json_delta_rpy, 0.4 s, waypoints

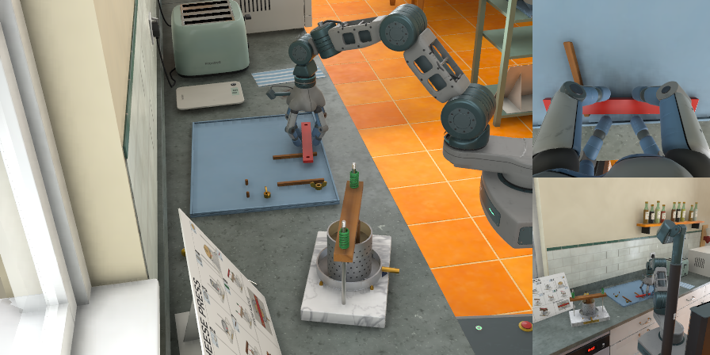R 616 -258 945, 1 5 -100, -72 -69 -4, 53, tips 0 -36 158, 36 0 158, 0 36 157, -36 0 158. Base. Camera 664 1515 1927, 4 -85 -53, -100 -1 -6

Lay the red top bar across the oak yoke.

{"arm": {"position": {"x": -0.4, "y": 0.0, "z": 0.2}, "rotation": {"roll": 0.0, "pitch": -0.1, "yaw": 0.0}, "grip": 0.22, "thumb": {"thumb_x": 0.0, "thumb_y": 6.7, "thumb_z": -0.9}, "index": {"index_x": -8.4, "index_y": 0.0, "index_z": -1.4}, "middle": {"middle_x": 0.0, "middle_y": -7.9, "middle_z": -1.4}, "ring": {"ring_x": 8.4, "ring_y": 0.0, "ring_z": -1.4}}}
